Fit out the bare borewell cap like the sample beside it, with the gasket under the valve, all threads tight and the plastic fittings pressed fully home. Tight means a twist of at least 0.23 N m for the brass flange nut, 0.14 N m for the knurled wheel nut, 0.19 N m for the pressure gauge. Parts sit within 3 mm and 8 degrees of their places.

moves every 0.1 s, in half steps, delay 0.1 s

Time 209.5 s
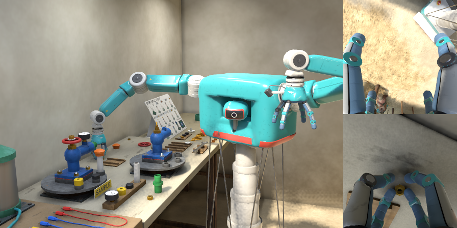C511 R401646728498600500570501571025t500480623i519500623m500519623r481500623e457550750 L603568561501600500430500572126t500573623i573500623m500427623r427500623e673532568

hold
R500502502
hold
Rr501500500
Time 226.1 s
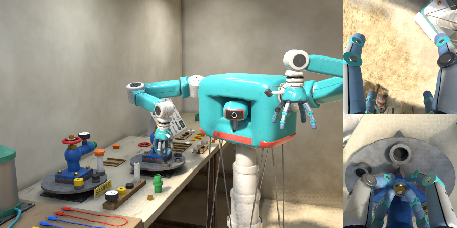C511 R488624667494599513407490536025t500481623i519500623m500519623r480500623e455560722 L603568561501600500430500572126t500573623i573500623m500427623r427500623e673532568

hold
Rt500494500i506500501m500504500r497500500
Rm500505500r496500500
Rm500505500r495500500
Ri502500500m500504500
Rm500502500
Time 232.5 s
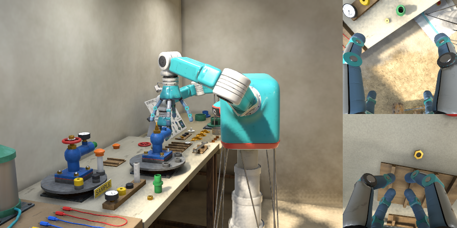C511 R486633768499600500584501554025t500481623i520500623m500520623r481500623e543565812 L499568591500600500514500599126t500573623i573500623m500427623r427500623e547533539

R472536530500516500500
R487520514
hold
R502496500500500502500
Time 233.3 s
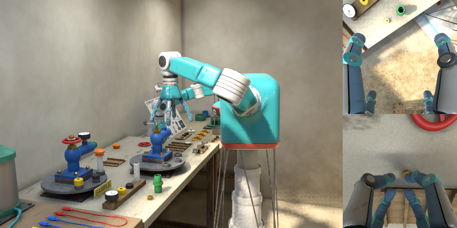C511 R481640774498600501590501543025t500481623i520500623m500520623r481500623e542569810 L499568591500600500514500599126t500573623i573500623m500427623r427500623e547533539

R489518523500514500500
R489516521500512500500
R495508512
R499502504500502500500
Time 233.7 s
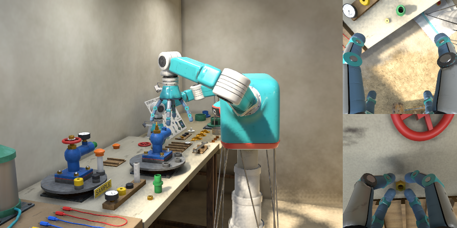C511 R478644778499600501594501535025t500481623i520500623m500520623r481500623e541571810 L499568591500600500514500599126t500573623i573500623m500427623r427500623e547533539

hold
hold
R502500500
R502504500
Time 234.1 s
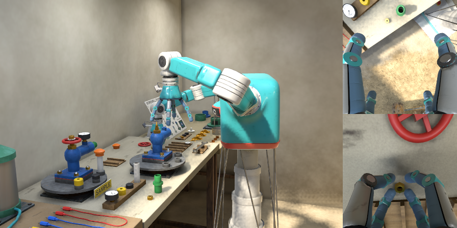C511 R478644779499600501594501534025t500481623i520500623m500520623r481500623e541572810 L499568591500600500514500599126t500573623i573500623m500427623r427500623e547533539

R502506500
R500506500
R500506500
R502506500
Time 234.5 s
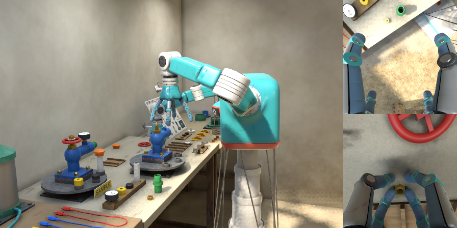C511 R478646779499600501594501534025t500481623i520500623m500520623r481500623e541572809 L499568591500600500514500599126t500573623i573500623m500427623r427500623e547533539

R502504500
hold
R500502502
R500500502m500499500 L502498500
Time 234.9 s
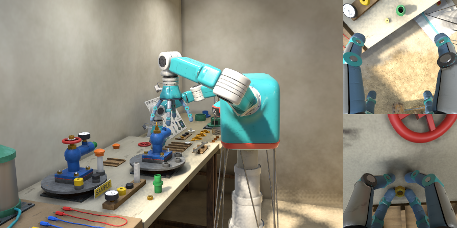C511 R478647779499600501594501534026t500481623i520500623m500520623r481500623e541573809 L499568591500600500514500599126t500573623i573500623m500427623r427500623e547533539

R500496500
R500490500
R500484500
R500480500m500498500r500500499
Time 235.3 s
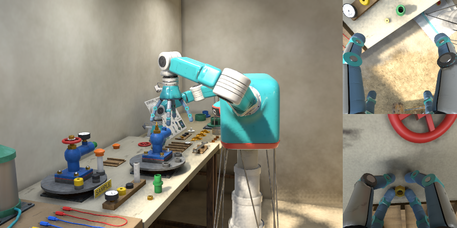C511 R478646779499600501594501534026t500481623i520500623m500520623r480500624e541573809 L499569591501600500514500599126t500573623i573500623m500427623r427500623e547533539

R502478500 L502496500
R502480500r501500499
Rm500498499
hold
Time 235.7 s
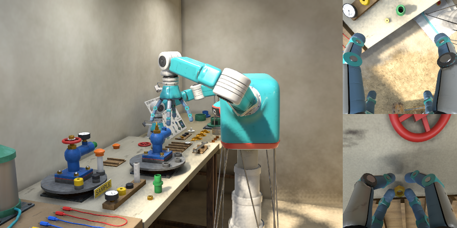C511 R478642779499600501594501534026t500481623i520500623m500520624r480500623e541571810 L499568590501600500514500599126t500573623i573500623m500427623r427500623e547533539

Rm500498499
hold
R502492500500498502500r502500500
R502470500500492502500
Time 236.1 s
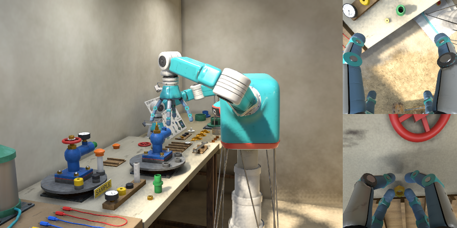C511 R478642779499600501594501535025t500481623i520500623m500519623r480500623e541571810 L499568590500600500514500599126t500573623i573500623m500427623r427500623e547533539

R502444500500482502500
R512430489503466503500r503500499e505454513
R526430473503448505500e512458516
R545444450503432505500e514468513
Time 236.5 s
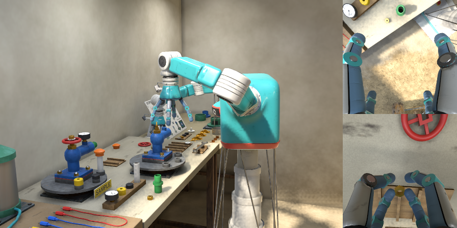C511 R479631777496600502586503552025t500481623i520500623m500519623r480500623e542565812 L499568591501600500514500599126t500573623i573500623m500427623r427500623e547533540

R562460433506418507500 L502498500
R568474425510412506500
R565480424510408506500m500498499
R563484424512404505500
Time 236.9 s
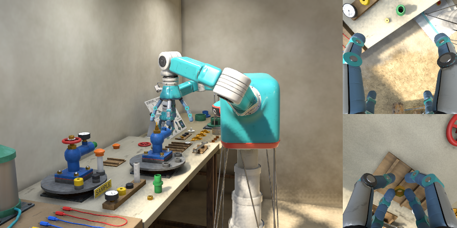C511 R492623763490599503540501592025t500481623i520500623m500519623r480500623e545559814 L499568590500600500514500599126t500573623i573500623m500427623r427500623e547532539

R562486425514402505500r503500499
R555488422516402506500
R546488420516402506500
R539488416517404504500e442492451
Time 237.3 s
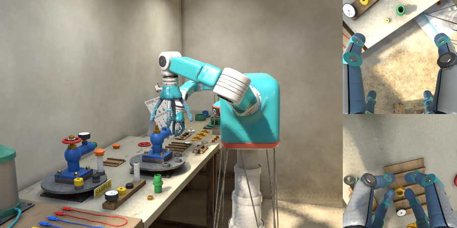C511 R504621746483598504468491594025t500481623i520500623m500519623r480500623e541559811 L499568590500600500514500599126t500573623i573500623m500427623r427500623e547532539

R531486412521404503500
R523486410524404504500
R516486407524404504500
R507488403524406504500
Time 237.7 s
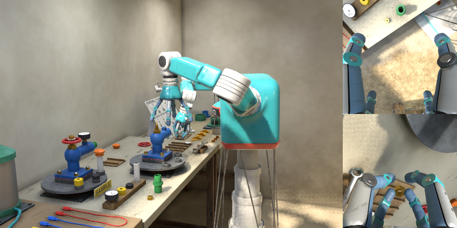C511 R510618727477597506415477547025t500481623i520500623m500520623r480500623e527557798 L499568590501600500514500599126t500573623i573500623m500427623r427500623e547533540

R500488401526410504500
R492488395528414503500
R485490390527418501500
R479498392523428500500
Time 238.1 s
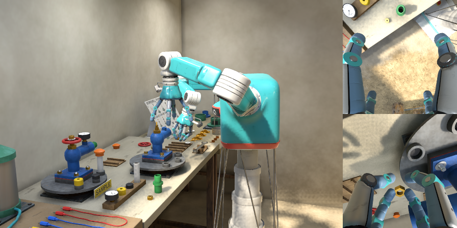C511 R509616705470595507406472480025t500481623i520500623m500520623r480500623e514553774 L499568590500600500514500599126t500573623i573500623m500427623r427500623e547533540

R473506400519442501500
R470520429511468501500
R469528460
R482520484500498500500
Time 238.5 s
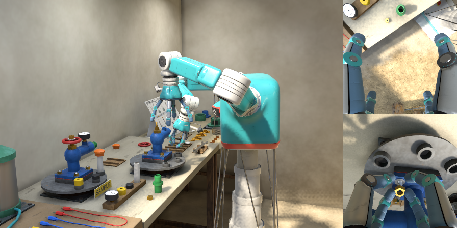C511 R502619687467594508419476446025t500481623i520500623m500520623r481500623e510551753 L499569590500600500514500599126t500573623i573500623m500427623r427500623e547533540

hold
Rm500498499
hold
hold
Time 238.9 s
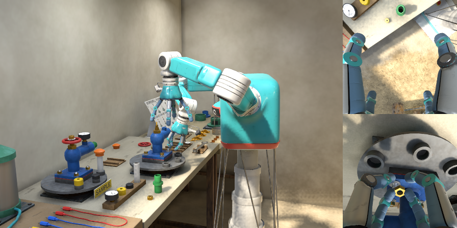C511 R501621686467594508419477446025t500481623i520500623m500520623r481500623e510553751 L499568590500600500514500599126t500573623i573500623m500427623r427500623e547533539

R499498511
R499498519
R500498516
hold
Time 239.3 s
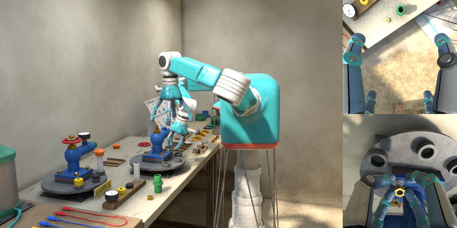C511 R500621688467594508419476446025t500481623i520500623m500520623r481500623e510553753 L499568590500600500514500599126t500573623i573500623m500427623r427500623e547533539

hold
hold
hold
R494500501
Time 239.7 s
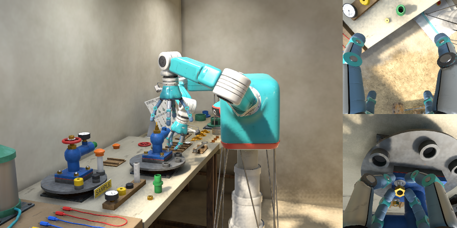C511 R500621688467594508419476446025t500481623i520500623m500520623r481500623e510553754 L499568590500600500514500599126t500573623i573500623m500427623r427500623e547533539

R488502503
R488506503
R492506502
R496506501
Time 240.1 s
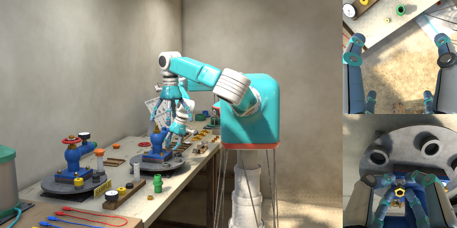C511 R498623689467594508419476446025t500481623i520500623m500520623r481500623e510553754 L499568590500600500514500599126t500573623i573500623m500427623r427500623e547533539

R498508500
R498508500
R498506500
R500502500
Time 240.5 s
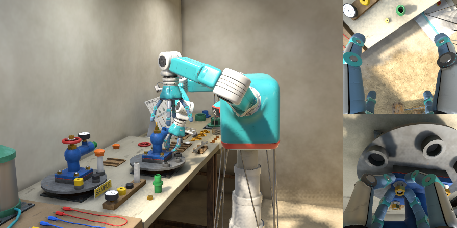C511 R497625689467594508419476446025t500481623i520500623m500520623r481500623e510554754 L499568590500600500514500599126t500573623i573500623m500427623r427500623e547533539

hold
hold
Rt500494500i505500500m500504500r497500499
Rm500505500r496500499
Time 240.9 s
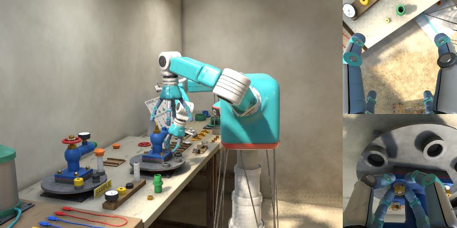C511 R497625689467594508419476446025t500481623i520500623m500519623r481500623e510555754 L499568590500600500514500599126t500573623i573500623m500427623r427500623e547533539

Rm500506500r495500499
Rm500504500r496500500
hold
Rr499500501
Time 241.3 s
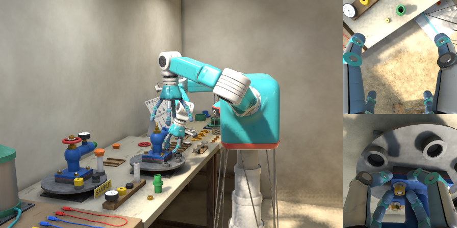C511 R497625689467594508419476446036t500475623i524500623m500524623r476500622e510555754 L499568590500600500514500599126t500573623i573500623m500427623r427500623e547533539

R500498500
Rm500501501
hold
hold
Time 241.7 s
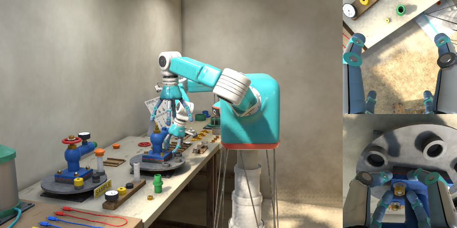C511 R497625689467594508419476446037t500475623i524500623m500525623r475500623e510555754 L499568590500600500514500599126t500573623i573500623m500427623r427500623e547533539

R518476498t500492500i509500500m500509500r492500500 L488510519500492500500t500492500i491500500m500509500r509500500
R535458493498504500500t500486500i514500500m500517499r486500500 L475524541501480498500t500488500i488500500m500512500r512500500
R541462492494516501500m500514500 L460540564503466495500t500489500i489500500m500511500r511500500
R540474496488534501500m500508500 L452550578502452493500t500491499i490500499m500510499r510500499e398546544
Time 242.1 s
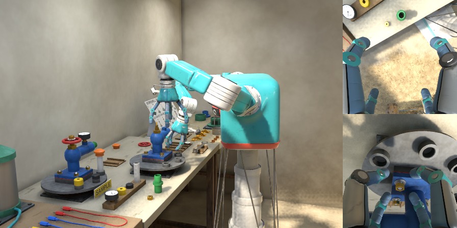C511 R502620688467594507418475448055t500466624i533500624m500535623r467500623e510552754 L496572596502600500504499600114t500564623i563500624m500437624r437500624e540538541

R539490499478558501500m500502500 L448554587500440492500t500494500i489500500m500511500r511500500e402538553
R535502501471578501500 L446554590500432490500t500495500i489500500m500511500r511500500e408532562
R530514503473576501500 L446554590499426488500t500495500i488500500m500512500r512500500e420522566
R521520503480562501500 L447552585499424488500t500494500i488500500m500512500r512500500e428524567
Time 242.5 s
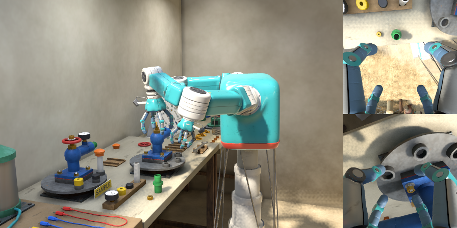C511 R510619688469595506405469494065t500461623i538500624m500539623r461500623e510555754 L484585615509600503459501591094t500556623i552500623m500448623r448500623e518547552

R511532503488536501500 L449552583497422488500t500492500i489500500m500511500r511500500
R503538503 L451552583495420487500t500491500i495500500m500505500r505500500
R500528502 L451552583492420485500t500491500i496500500m500504500r504500500
L449552585492422485500t500492500
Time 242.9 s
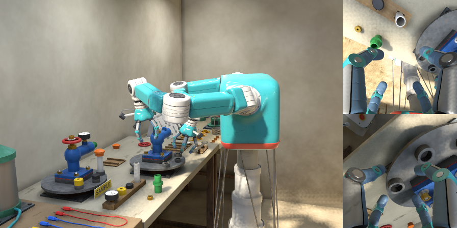C511 R512626689470595506406469517065t500461623i538500624m500539623r461500623e510563755 L472597633516598506416510553075t500547623i541500623m500459623r459500623e503553567

L449552585492424484500t500498500i491500499m500509499r509500499
L449554585490426484500t500483496i472500491m500528491r528500491
L448556587488430484500t500495499i493500499m500507499r507500499
L448560589488436486500t500499500i507500501m500493501r493500501
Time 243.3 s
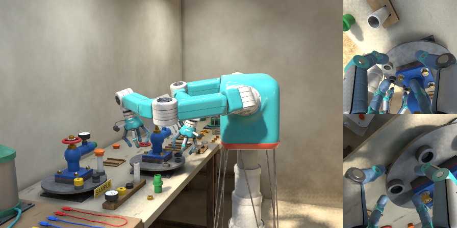C511 R511627689470595506406469517065t500461623i538500624m500539623r461500623e511564755 L461609652524597510403524500048t500535622i526500620m500474620r474500620e494560587

L454564586489446488500
L460564578491456490500
L475558556494472493500
L490546533
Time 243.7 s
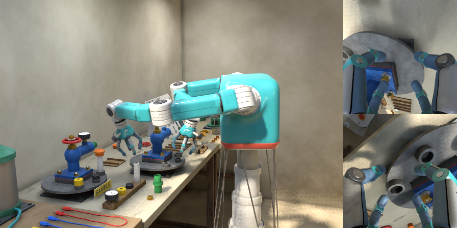C511 R511627689470595506406469517065t500461623i538500624m500539623r461500623e511564755 L451623669529595513413531463063t500538623i538500623m500462623r462500623e490566613

L497524513
L501506504
L502498500
hold
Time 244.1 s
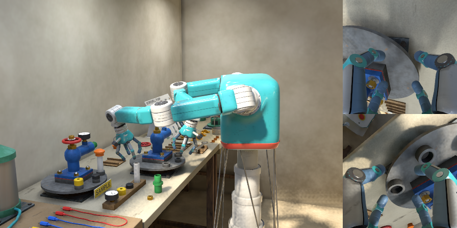C511 R511627689470595506406469517065t500461623i538500624m500539623r461500623e511564755 L450628672529595513413531461064t500538623i539500623m500461623r461500623e491569621

hold
hold
L502494500
hold
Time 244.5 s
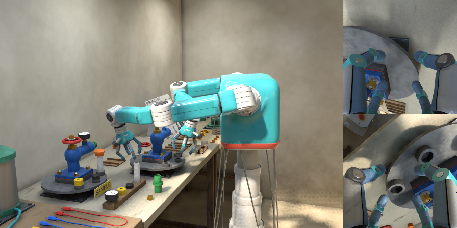C511 R511627689470595506406469517065t500461623i538500624m500539623r461500623e511564755 L450628672528595513413531461064t500538623i539500623m500461623r461500623e491569621

L502494500
hold
hold
hold
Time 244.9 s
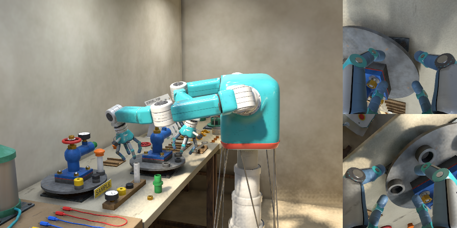C511 R511627689470595506406469517065t500461623i538500624m500539623r461500623e511564755 L450628672528595513413531461064t500538623i539500623m500461623r461500623e491568620

R484500510500502502500 L529498484
R467504515 L554500476499498502500
R456504499500502502500 L549502498
R459500477 L527500534
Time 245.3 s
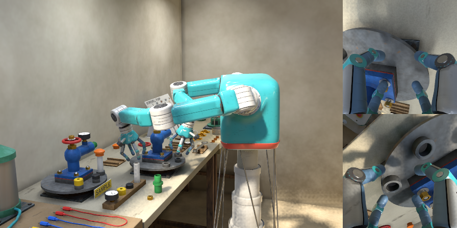C511 R507628690469595506407469518064t500461623i538500624m500538623r461500623e511563757 L457628669527595512413530460063t500538623i539500623m500462623r461500623e491570611

R482498461 L495498547500502498500
R507500455m500514503 L467502541m500487503
R532502486m500515503 L465506501m500483504
R545498515m500506501 L481496464m500494501
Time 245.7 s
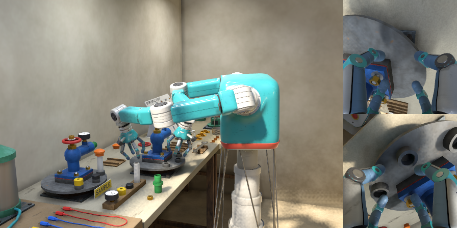C511 R505628683469595506407468518063t500461623i538500624m500537623r461500623e510564750 L454628676529595512413531461062t500538623i539500623m500463623r461500623e491569619

R519496536m500501500 L512494458m500499500
R483496539m500498500 L537496476
R463498516 L538498511m500502500
R463498483m500498500 L526498537
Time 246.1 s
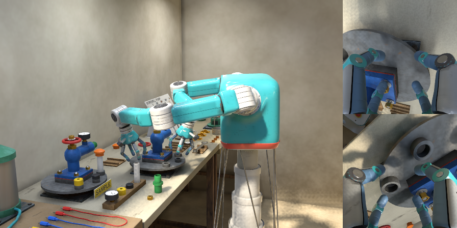C511 R506628690469595506407468518063t500461623i538500624m500537623r461500623e511563756 L457628669528595512413530460063t500538623i539500623m500462623r461500623e491570611

R483498457m500505501 L495498547502500500500
R507502453m500514503 L467502539m500486503
R532502486m500515502e501514481 L465506501m500482503
R545496515m500506501 L479496464m500493501
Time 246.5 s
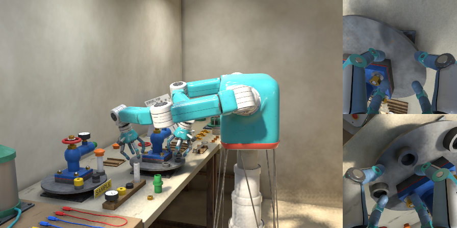C511 R505628684469595506407468518063t500461623i538500624m500537623r461500623e510563750 L454628676529595512413531461062t500538623i539500623m500463623r461500623e491569618

R521496534m500501500 L513494460m500499500
R483498539m500498500 L538498478m500502500
R461498516 L538498511
R461498483 L525498535
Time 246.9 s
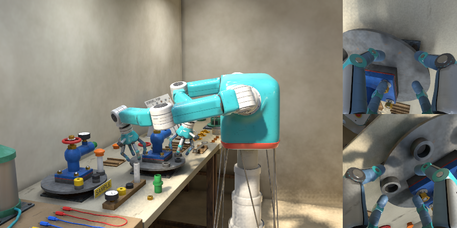C511 R506628690469595506407468518063t500461623i538500624m500538623r461500623e511564756 L457628669528595512413530460063t500538623i539500623m500462623r461500623e491569611

R485498456 L497498544
R508502451m500514503 L468504537m500487503
R531502484m500515503 L463506501m500483503
R543496516m500506501 L479496466m500492501
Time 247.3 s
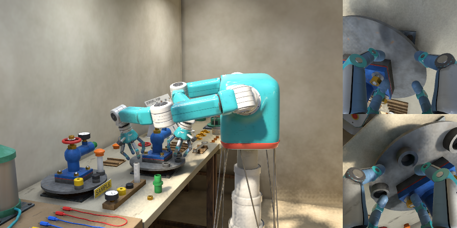C511 R505628683469595506407468518063t500461623i538500624m500537623r461500623e510564751 L454629675529595512413531461061t500538623i539500623m500464623r461500623e491569618

R519496536m500501500 L513494460m500499500
R485498539m500498499 L537496476
R463498516 L538498511
R461498483 L526498537
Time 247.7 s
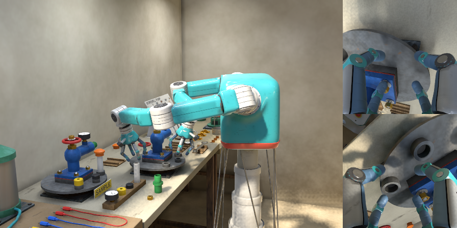C511 R506628690469595507407468519060t500461623i538500624m500535622r461500623e511563757 L458628670528595512413530460061t500538623i539500623m500464623r461500623e491569610

R485498456 L495498545
R508500451m500513504 L467502539m500487503
R532502486m500514503 L464506503m500483503
R543496516m500505501 L479498466m500492501
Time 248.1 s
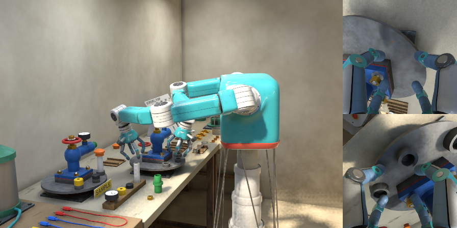C511 R505628684469595506407468519063t500461623i538500624m500537623r461500623e510563750 L454628676529595512413531461062t500538623i539500623m500463623r461500623e491569619

R519496534m500501500 L512494458m500499500
R485498539m500498500 L537496476m500502500
R463498516 L540498511
R461498483e500504490 L526498537
